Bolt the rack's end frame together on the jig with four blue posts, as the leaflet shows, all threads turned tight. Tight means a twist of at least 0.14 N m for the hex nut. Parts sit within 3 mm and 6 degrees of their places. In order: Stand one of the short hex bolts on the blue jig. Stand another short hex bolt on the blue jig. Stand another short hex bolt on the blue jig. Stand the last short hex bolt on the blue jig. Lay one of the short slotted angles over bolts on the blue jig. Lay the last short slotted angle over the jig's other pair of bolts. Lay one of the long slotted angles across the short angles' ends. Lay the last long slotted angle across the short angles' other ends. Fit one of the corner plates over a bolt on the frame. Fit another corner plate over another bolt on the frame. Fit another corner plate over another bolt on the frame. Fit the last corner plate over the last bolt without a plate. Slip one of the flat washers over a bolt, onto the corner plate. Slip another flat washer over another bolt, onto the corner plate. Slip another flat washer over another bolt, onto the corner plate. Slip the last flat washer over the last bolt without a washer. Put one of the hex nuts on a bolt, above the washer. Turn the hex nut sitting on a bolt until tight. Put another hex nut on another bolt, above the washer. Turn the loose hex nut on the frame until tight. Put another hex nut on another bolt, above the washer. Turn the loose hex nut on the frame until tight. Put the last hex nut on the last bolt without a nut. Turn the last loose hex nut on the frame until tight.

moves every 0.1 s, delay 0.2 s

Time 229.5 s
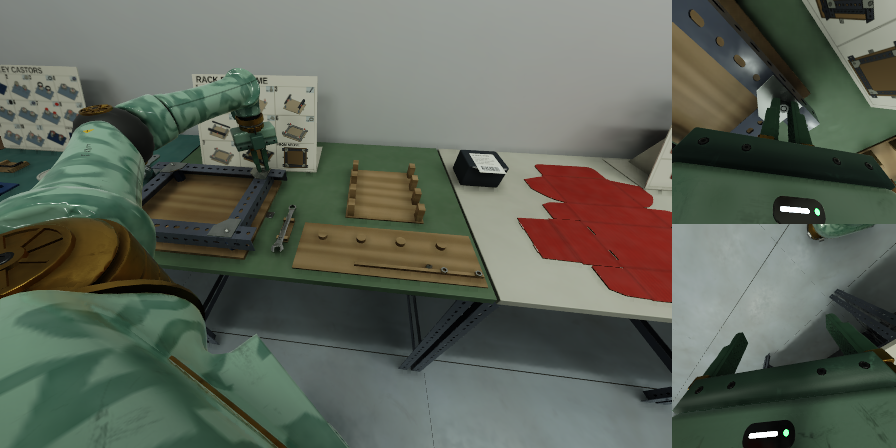C546 R619566193500600499427500568110e583505131 L444600401500600500592500538012e413544336 E542546

L501500499500553500500e500498500
L501500499500550500500
L501500499500532500500
L501499499500513499500
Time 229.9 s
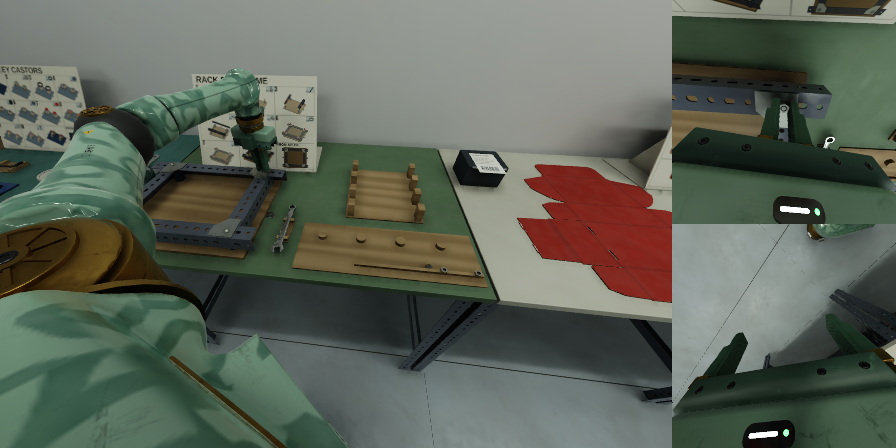C546 R620567193500600499427500568110e583505131 L444600402500600500593500464012e413544336 E542546

hold
hold
L500499499500488500511
L500499499500475500500
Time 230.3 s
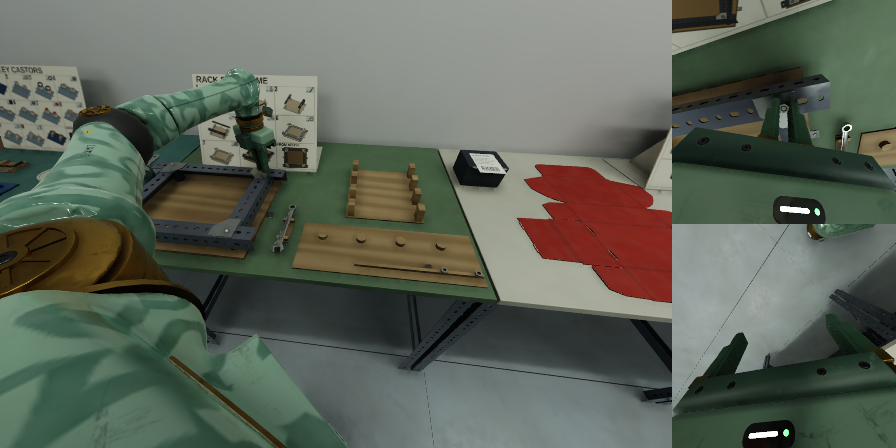C546 R619567193500600499427500568110e583505131 L445600401500600500584500446012e413544336 E542546

L500499499500459500500
L500499499499448500500
L500499500499443499500
L500500500500443500500
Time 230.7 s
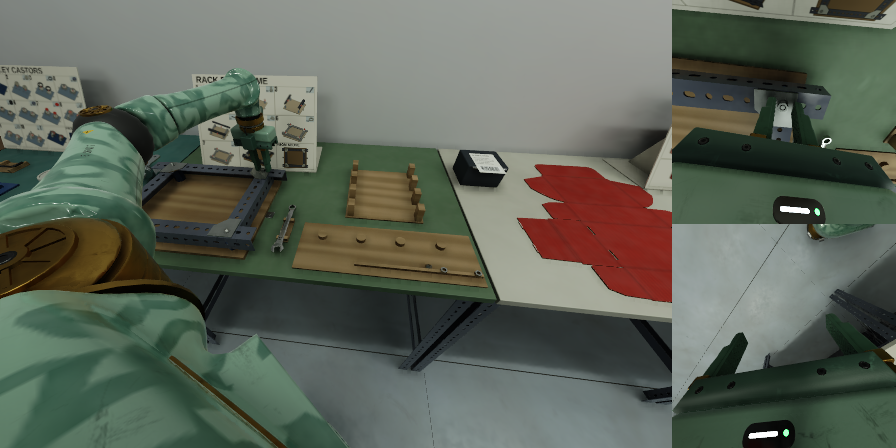C546 R619567193500600499427500568110e583505131 L445600401500600500599500486023e413544336 E542546

L499500500500443500500
L500499499500442500500
L500499499500442500500e500495501
L500500500500442500500
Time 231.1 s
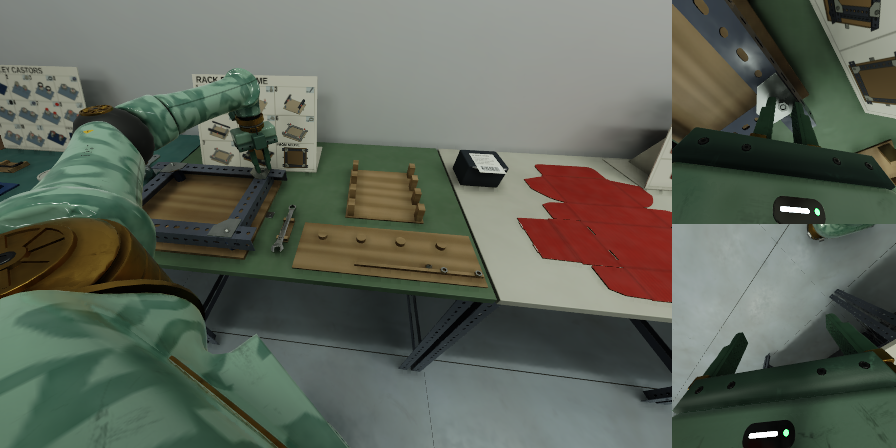C546 R619567193500600499427500568110e583505131 L445600401500600500577500563023e413544336 E542546

L499499500500442500500
L499500500499442500500
L500500500499442499500
L500500499500442500500
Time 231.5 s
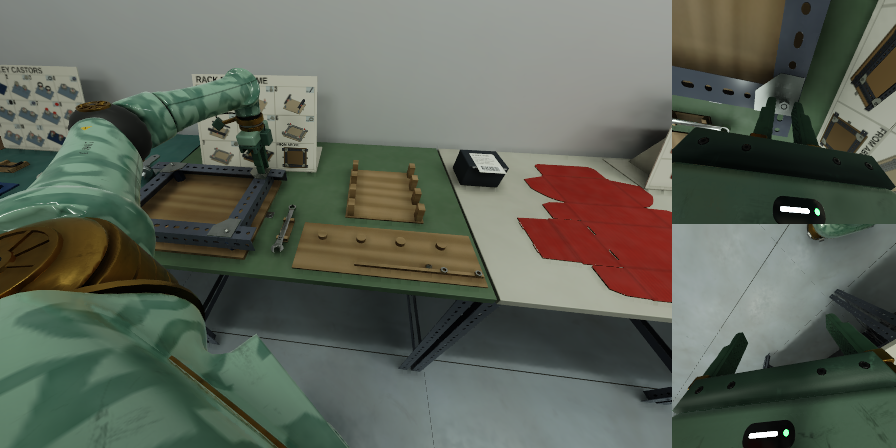C546 R619566193500600499427500568110e583505131 L445600401500600500504500600023e413542336 E542546

L500499499500442500500
L500499500500442500500
L500500500500443500500e501496501
L500500500499442500500
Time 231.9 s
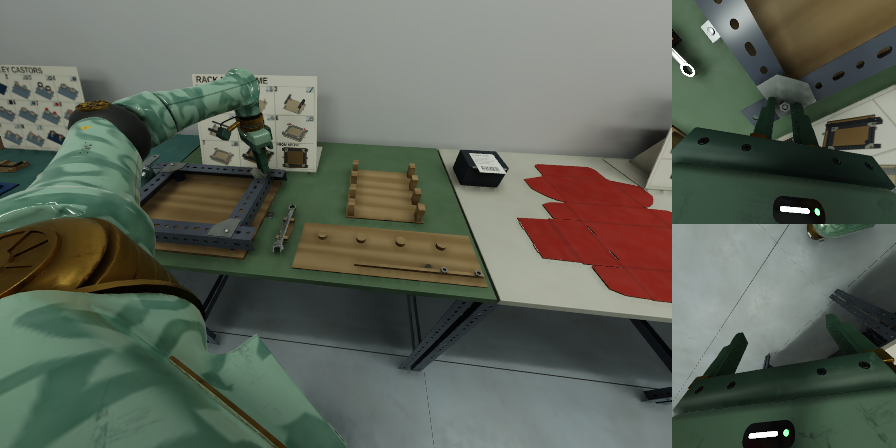C546 R619566193500600499427500568110e583505131 L445600401500600500428500570023e413542336 E542546

L500499499500442499500
L499500499500443499500
L499500499500443500500
L500499500499442500500
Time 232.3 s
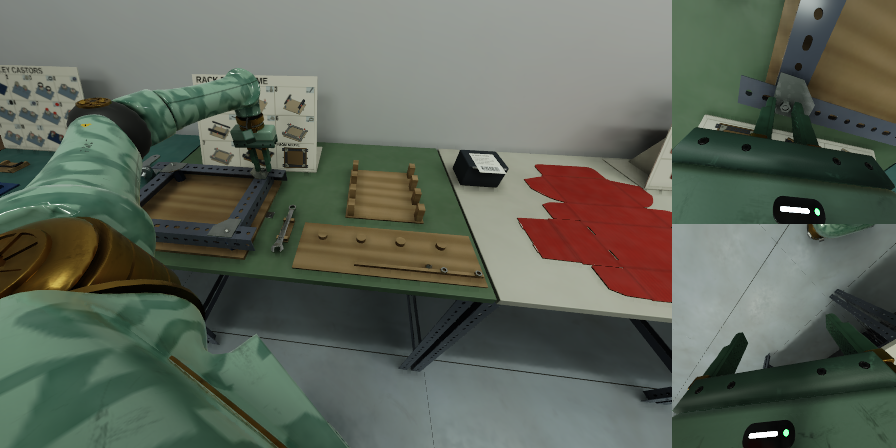C546 R619567193500600499427500568110e583505131 L445600401500600500400500493023e413541336 E542546

L501499500499442500500
L500499500500442500500e500495500
L500500499500443500500
L500499499500447500500
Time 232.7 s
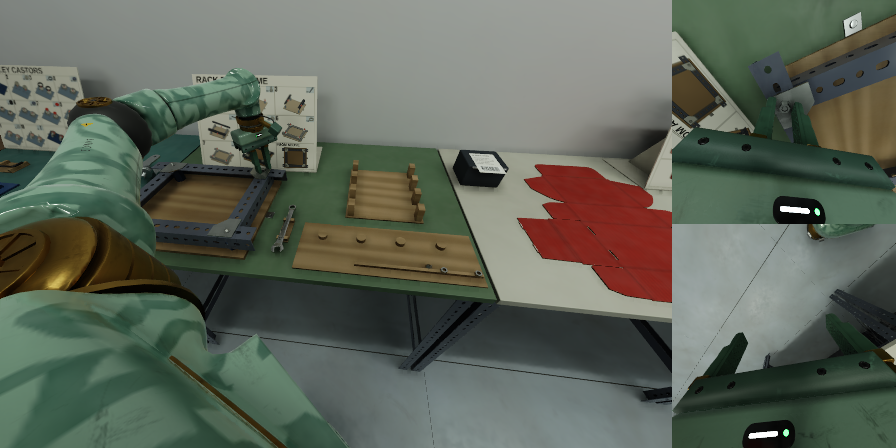C546 R619567193500600499427500568110e583505131 L445600401500600499438499421023e414541336 E542546

L499500500500465500500
hold
L500500500500498500500
L500499499
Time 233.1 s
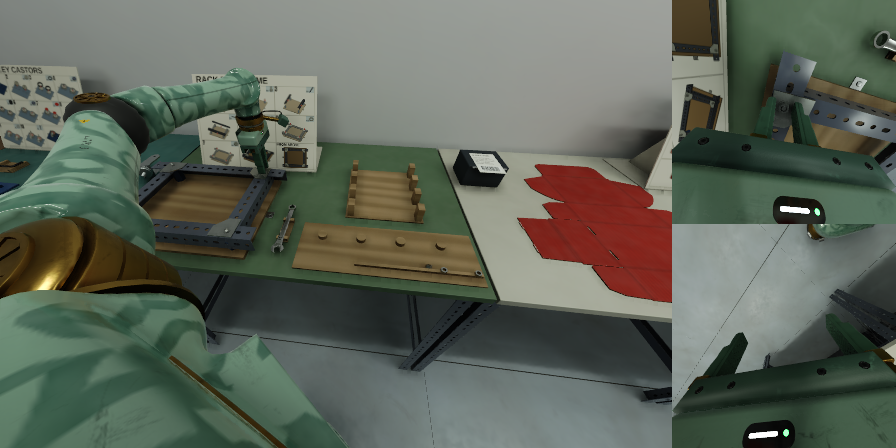C546 R619566193500600499427500568110e583505131 L445600401500600500495500400023e413540336 E542546

hold
L500499500500502500483
L500500500500512500500
L500500500500524500500
L499500500500539500500
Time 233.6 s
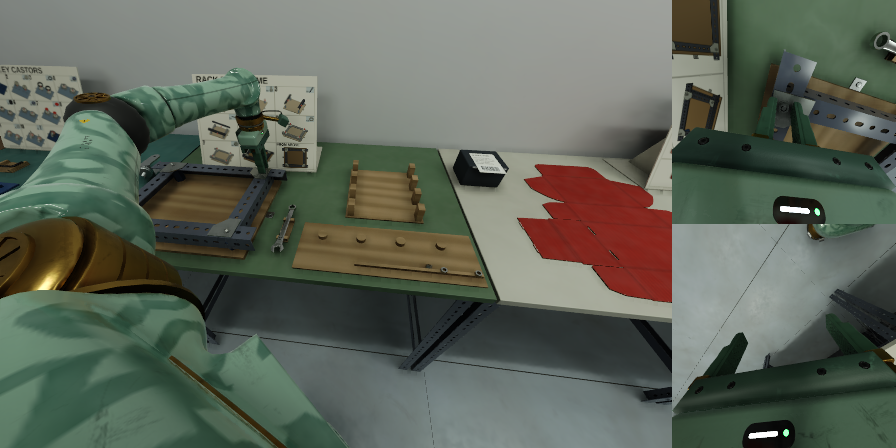C546 R619566193500600499427500568110e583505131 L445600401500600499493499400012e414540336 E542546

L499500500501550499500
L500500500501556499500
L500500500501557500500
L500500501500558501500
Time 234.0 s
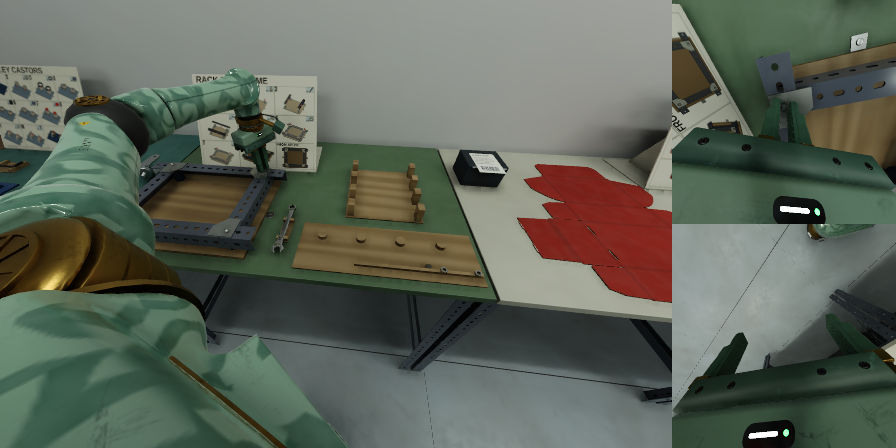C546 R619566193500600499427500568110e583505131 L444600401501600500438500422012e413541336 E542546

L500500501500557500500e501498500
L500500501501557500500
L501500501501557500500
L501500501501557500500
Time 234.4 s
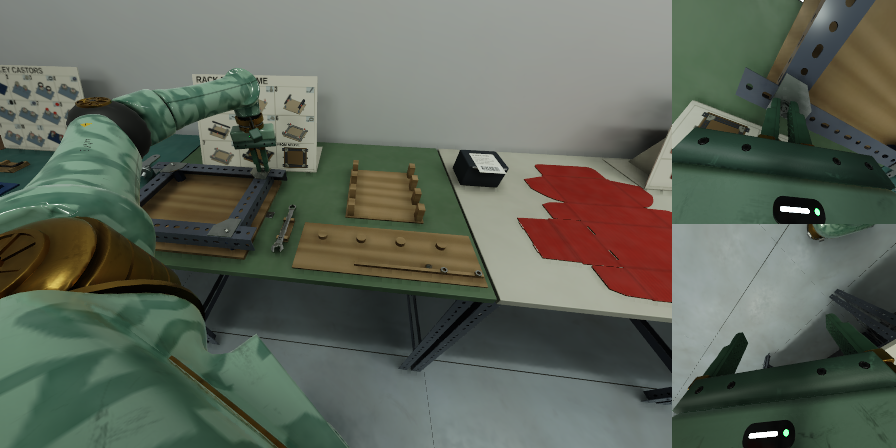C546 R619566193500600499427500568110e583505131 L444600401500600499400500494012e413541336 E542546

L501500501500557499500
L501500501501557499500
L502500501501557500500
L502500501501557500500
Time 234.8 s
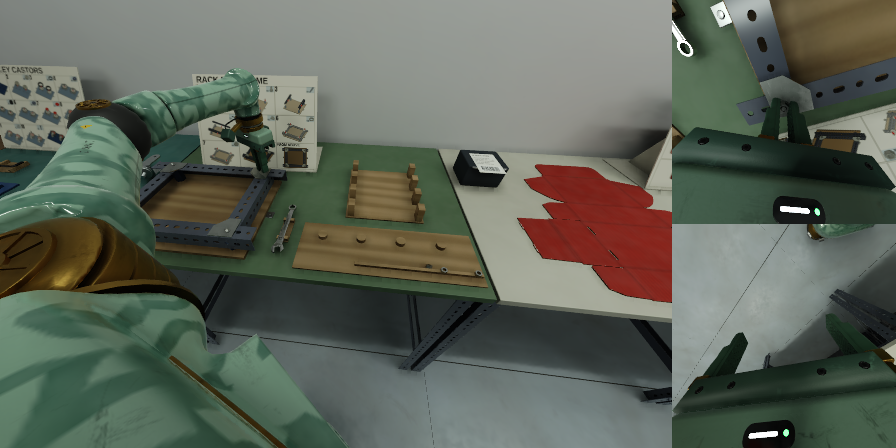C546 R619566193500600499427500568110e583505131 L444600401500600499428501569012e413542336 E542546

L502500500500557499500
L502500500500557499500e500499500
L502500500501558499500
L503500500501558499500
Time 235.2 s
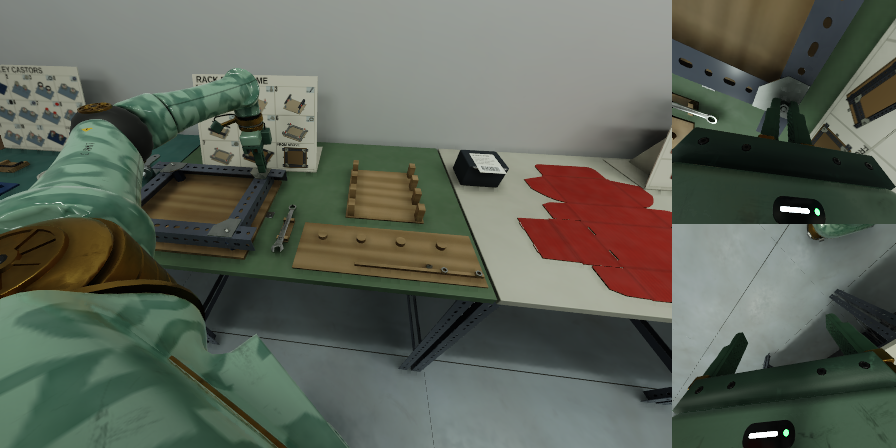C546 R619566193500600499427500568110e583505131 L444600401500600499501501600012e413543336 E542546

L503500499500558500500
L502500499500557500500
L502500499500557499500
L502500499500557499500
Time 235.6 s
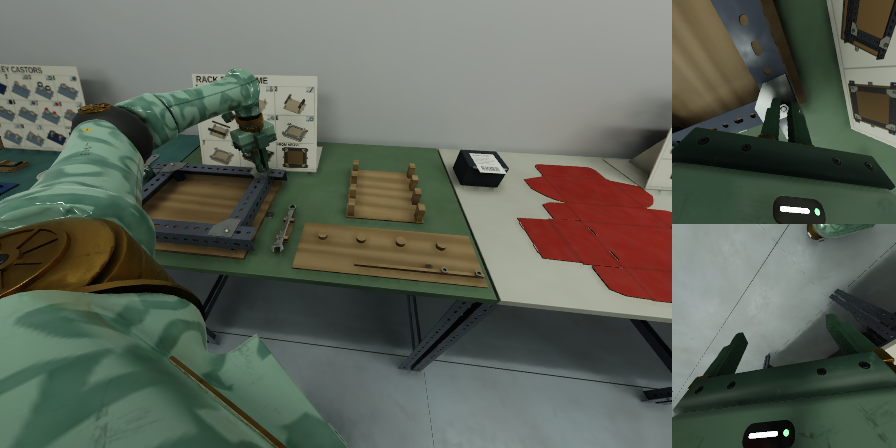C546 R619566193500600499427500568110e583505131 L444600401499600500575501566012e413543336 E542546

L502500498500557499500
L501500498500558499500e499499500
L501500498500555500500
L501500498500535500500
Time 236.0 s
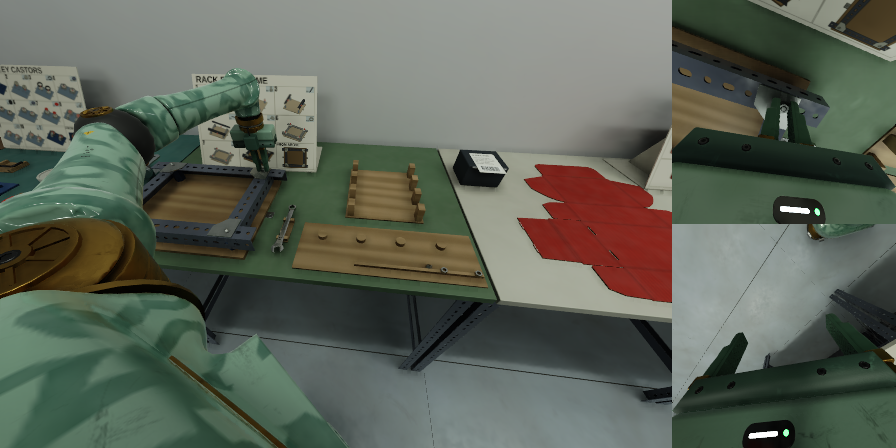C546 R619566193500600499427500568110e583505131 L444600402500600500600500490012e413544336 E542546

L500500498499514500500
hold
hold
L500499499500500500500
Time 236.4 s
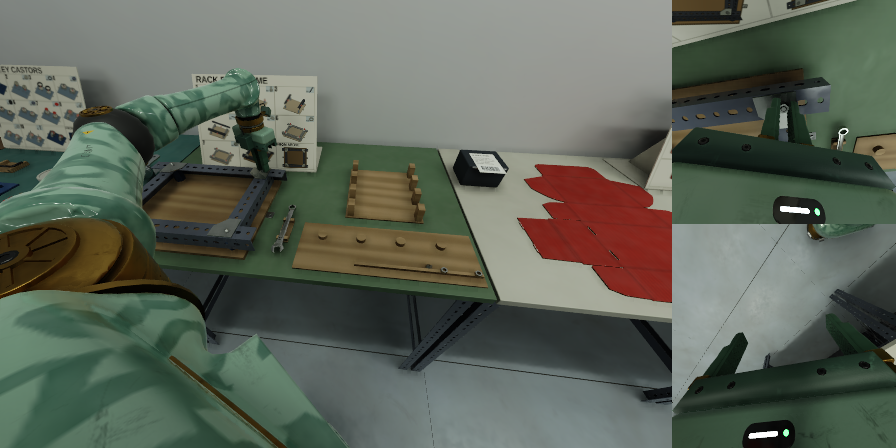C546 R619567193500600499427500568110e583505131 L445600402500600500587500451012e413544336 E542546

hold
hold
hold
L500499499500500500510
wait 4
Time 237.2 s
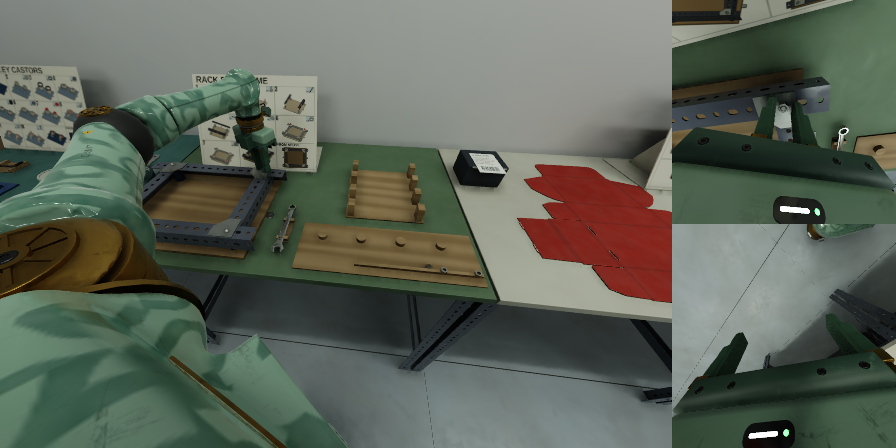C546 R619567193500600499427500568110e583505131 L445600402500600500587500451022e413544336 E542546

L501492499
L503482497
L513476491500496500500
L525474483499492500500
L537481476499489500500
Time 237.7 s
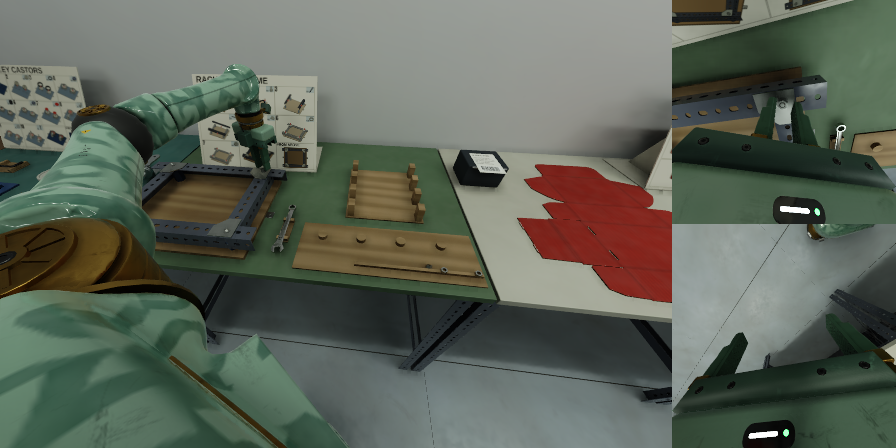C546 R619567193500600499427500568110e583505131 L445597401500600500587500451022e413543336 E542546

L544491472500486500500
L547498470500485500500
L548500470499485499500
L548500469499486499500
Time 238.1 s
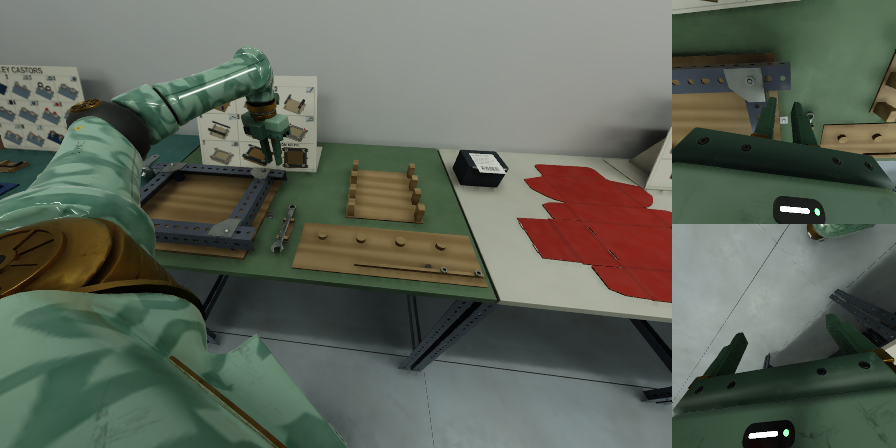C546 R619567193500600499427500568110e583505131 L459589392500600500593500464022e413542336 E542546

L548500469499486500500e518495509
L548500469499485500500e520493509
L548499470499485499500
L547499469499485499500
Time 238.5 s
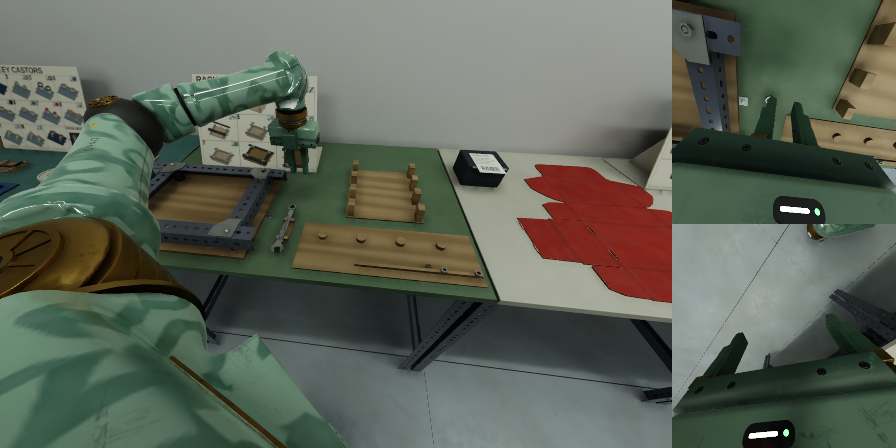C546 R619567193500600499427501568110e583505131 L479589379500600500599500485022e419541339 E542546

L547500469499486500500
L547499470500486500500
L548499470500485499500
L547499470500485499500
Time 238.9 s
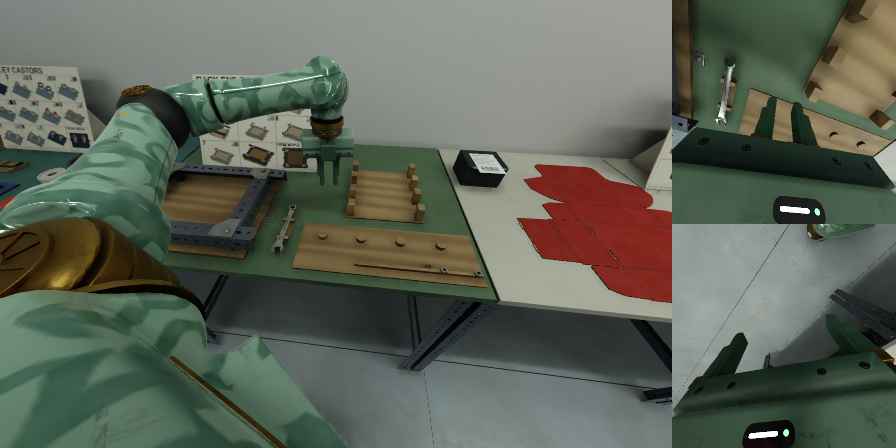C546 R620567193500600499427501568110e583505131 L498589367500600499600500506022e430539343 E542546

L547499469499486499500
L547499469499486500500e542487502
L547499470500485500500e545489500
L548499470500485499500e546491497
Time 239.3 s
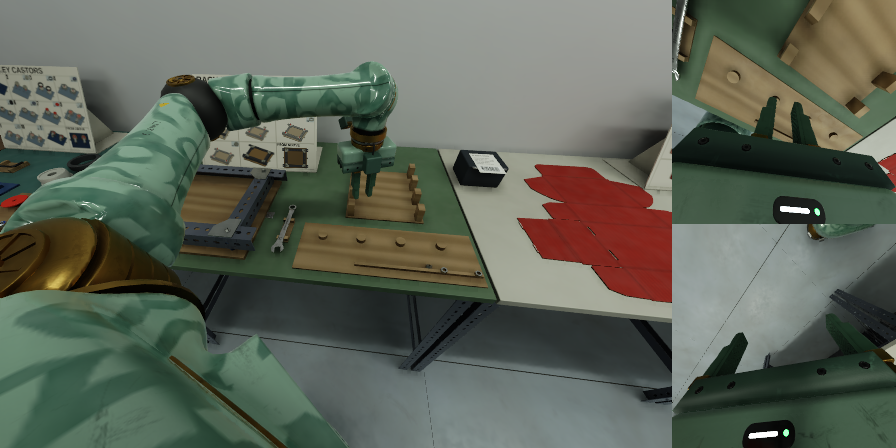C546 R620567193500600499427501568110e583505131 L518589354500600500596500527022e446536346 E542546

L547499470500486499500
L546498470500486499500
L547499469500486499500
L547499470500486500500
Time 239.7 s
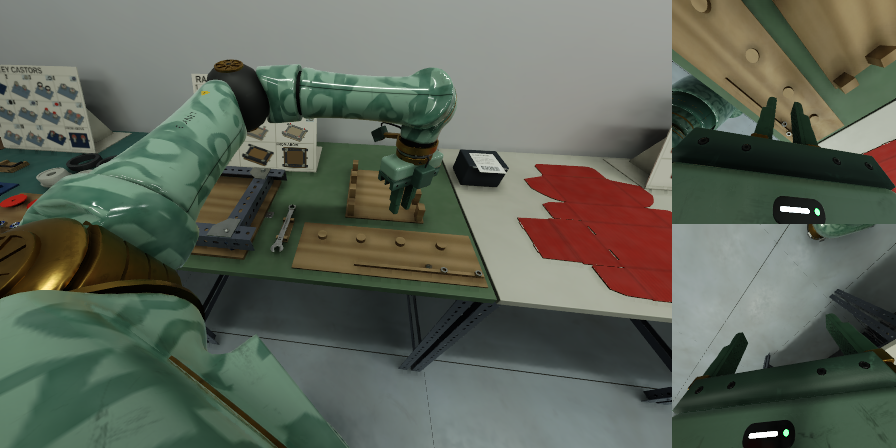C546 R619566193500600499427501568110e582505131 L538589341500600500588500547022e465531344 E542546

L547499470500486500500
L547499470500485499500
L546500470500485499500
L543505472500487499500
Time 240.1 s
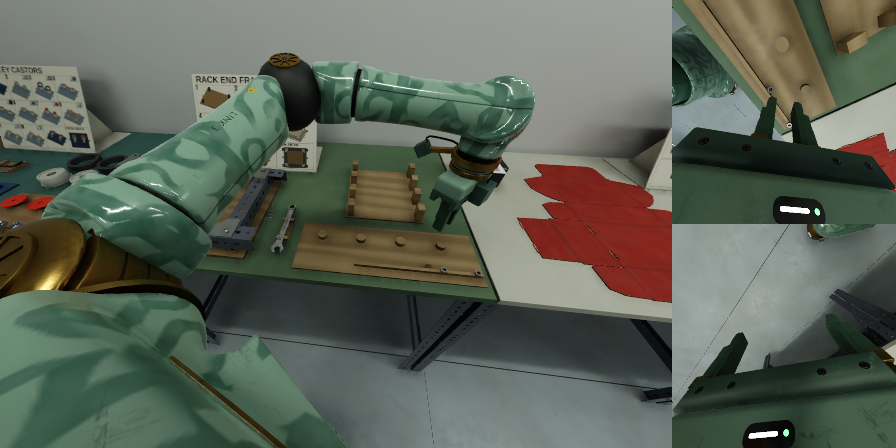C546 R619566193500600499427501568110e583505131 L557589328499600500577501564022e485529337 E542546

L537513476500489499500
L525523485500492499500
L511530493
L503529499e503514499
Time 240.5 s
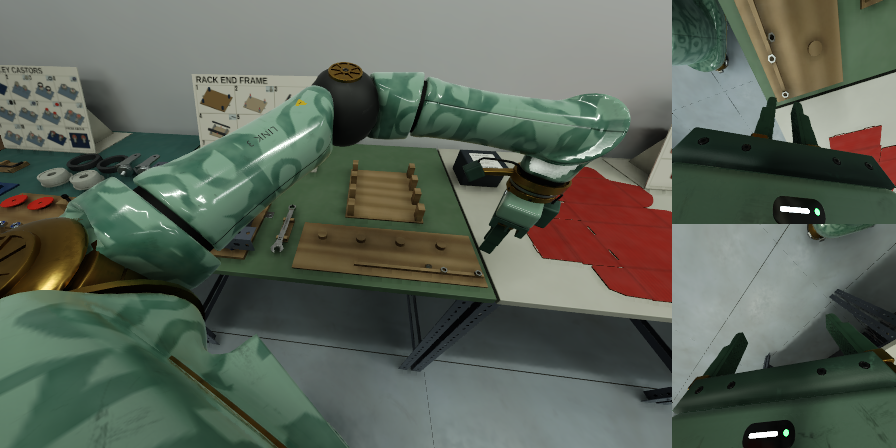C546 R619567193500600499427501568110e582505131 L575591316499600500563501578022e503530325 E542546

L500523501
L500513501
hold
hold
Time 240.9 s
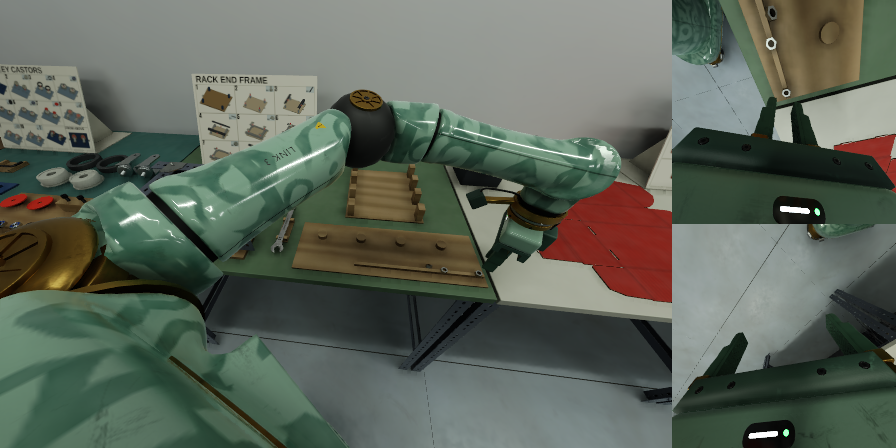C546 R619566193500600499427500568110e583505131 L578602314500600500560500580022e507536323 E542546

L499499500
hold
hold
hold
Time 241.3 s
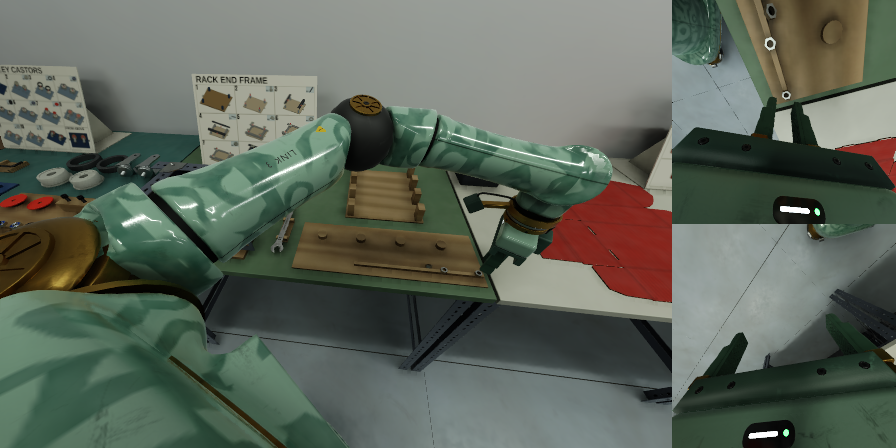C546 R619566193500600499427500568110e582505131 L578604314500600500560500580022e507537323 E542546

hold
L499499500
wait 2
L499507501
L500514502
L500518502
L500518501
L499515500
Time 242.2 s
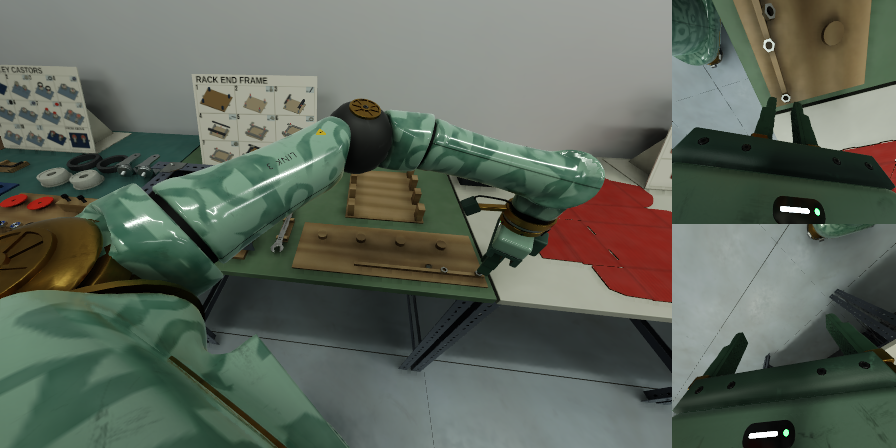C546 R619566193500600499427500568110e583505131 L578606315500600500560500580022e507539324 E542546

L499510500
L500504500
L500501500
hold
